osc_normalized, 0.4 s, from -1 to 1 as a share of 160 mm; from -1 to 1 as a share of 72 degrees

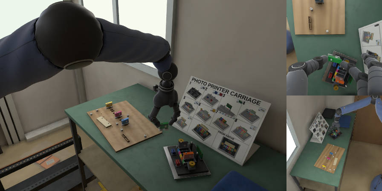R -6 -1011 168, 14 -6 -99, 1 -100 6, 67, tips 0 -30 176, 15 90 178, -15 29 180. Base. Camera -692 -567 736, 79 -39 -47, -45 -89 -1

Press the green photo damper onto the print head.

[-0.598, -0.151, -0.048, -0.006, 0.002, -0.046, 0.32, 0.000, 0.000, 0.000, 0.000, 0.000, 0.000, 0.000, 0.000, 0.000, 0.000, 0.000, 0.000]
